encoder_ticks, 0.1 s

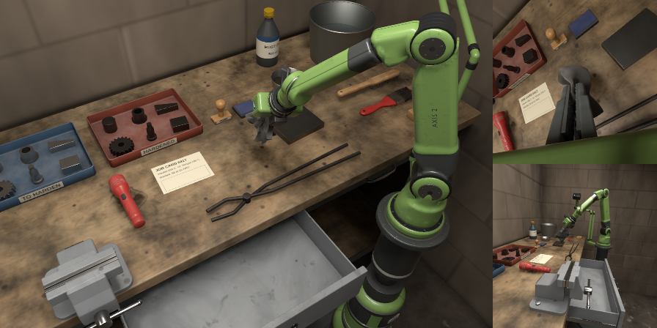R joints 6 11 120 133 -34 114, 409 -142 1055, 42 -45 -78, -87 -45 -20, 6. Camera 240 698 1772, 17 -67 -72, -97 -24 0
2120,2177,3416,3560,1661,3344,6

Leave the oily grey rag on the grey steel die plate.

2149,2195,3399,3563,1584,3428,6
